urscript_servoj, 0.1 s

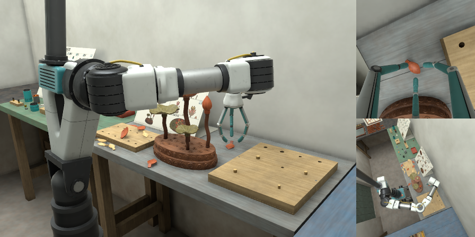R joints 99 31 -99 73 -86 77 -2, 670 -98 44, 6 6 -100, -73 -68 -9, 48, tips 0 -30 199, 27 15 200, -26 15 200. Torso joints 249. Base. Camera -327 -885 543, 63 71 -31, 74 -67 -4
servoj([1.7333, 0.5396, -1.7359, 1.2681, -1.5002, 1.3459, -0.0317])
rq_move(185)
set_thumb([0.000, -0.030, 0.199])
set_index([0.027, 0.015, 0.200])
set_middle([-0.026, 0.015, 0.200])
set_torso([0.249])
set_base([0.000, 0.000, 0.0000])

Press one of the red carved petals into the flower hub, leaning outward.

servoj([1.7373, 0.5249, -1.7423, 1.2663, -1.5103, 1.3480, 0.0785])
set_base([0.000, 0.000, -0.0002])
